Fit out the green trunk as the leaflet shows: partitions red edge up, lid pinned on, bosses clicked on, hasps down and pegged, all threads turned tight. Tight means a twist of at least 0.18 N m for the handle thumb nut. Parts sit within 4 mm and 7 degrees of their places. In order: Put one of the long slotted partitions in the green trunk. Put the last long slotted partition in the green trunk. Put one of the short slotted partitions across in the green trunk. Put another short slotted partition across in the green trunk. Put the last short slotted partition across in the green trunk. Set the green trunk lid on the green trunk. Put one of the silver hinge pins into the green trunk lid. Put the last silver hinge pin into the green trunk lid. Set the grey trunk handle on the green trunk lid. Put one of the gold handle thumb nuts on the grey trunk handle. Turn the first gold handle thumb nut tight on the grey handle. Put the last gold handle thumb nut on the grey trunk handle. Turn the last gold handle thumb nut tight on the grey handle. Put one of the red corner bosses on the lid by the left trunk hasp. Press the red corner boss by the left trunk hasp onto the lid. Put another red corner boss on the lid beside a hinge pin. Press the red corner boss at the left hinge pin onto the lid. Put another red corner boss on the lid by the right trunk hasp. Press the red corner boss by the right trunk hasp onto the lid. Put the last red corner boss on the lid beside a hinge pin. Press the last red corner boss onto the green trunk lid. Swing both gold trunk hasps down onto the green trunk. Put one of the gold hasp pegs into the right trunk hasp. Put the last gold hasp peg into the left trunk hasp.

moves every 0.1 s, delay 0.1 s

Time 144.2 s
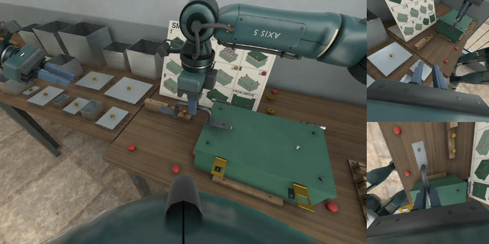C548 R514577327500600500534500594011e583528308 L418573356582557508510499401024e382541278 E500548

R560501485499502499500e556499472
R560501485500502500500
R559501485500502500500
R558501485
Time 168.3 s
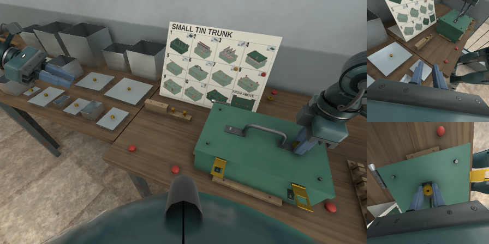C548 R579591308500600500461500408023e635538258 L418574356582557508510499401024e382541278 E500548

R500500500500500500510
R500500500500500500506
hold
hold
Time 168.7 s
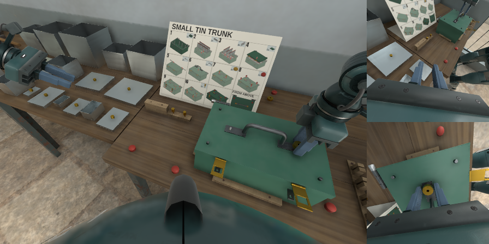C548 R579591308500600500461500408030e635538258 L418574356582557508510499401024e382541278 E500548

R500500500500496500500
R500500500500477500500
R500500500500456500500
R500500500500446500500
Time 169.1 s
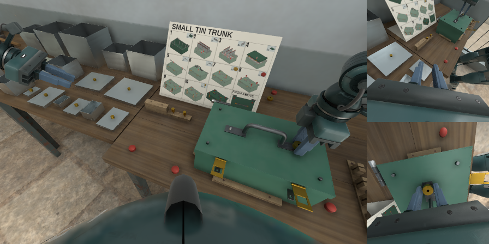C548 R579591308500600500475500403029e635538258 L418574356582557508510499401024e382541278 E500548

R500500500500444500500
R500500500500444500500e500498501
R500500500500444500500
R500500500500444500500
